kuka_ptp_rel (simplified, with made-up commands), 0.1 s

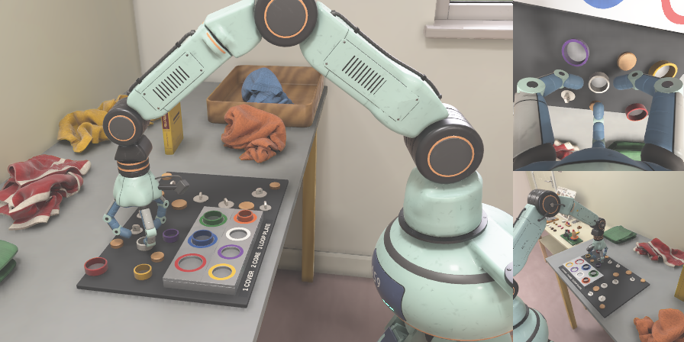R joints 13 36 86 2 50 -60, 535 -130 35, 0 0 -100, 70 71 0, 47, tips 0 -32 133, 27 16 132, -27 16 133. Torso joints 279. Base. Camera 484 840 633, -17 -88 -44, -98 20 -3

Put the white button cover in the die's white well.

PTP_REL {A1 -0.07, A2 0.11, A3 0.19, A4 0.00, A5 -0.30, A6 0.06}
GRIP(44.9)
SET_thumb({thumb_x 0.0, thumb_y 1.1, thumb_z 0.0})
SET_index({index_x -1.8, index_y -0.7, index_z 0.3})
SET_middle({middle_x 1.7, middle_y -1.2, middle_z -0.9})
